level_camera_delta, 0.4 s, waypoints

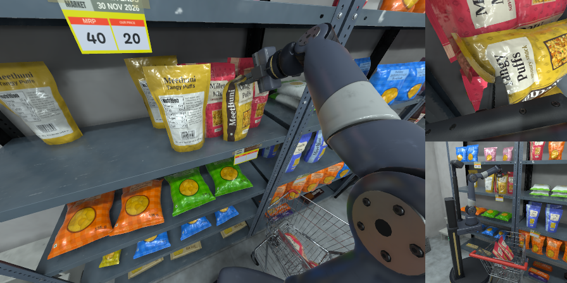R 110 135 523, -51 48 72, 28 88 -38, 2. Base. Head 13 38. Camera 1616, 0 61 79, 100 0 0

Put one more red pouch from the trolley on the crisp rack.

R499494503499500500540 B500500500 E499500
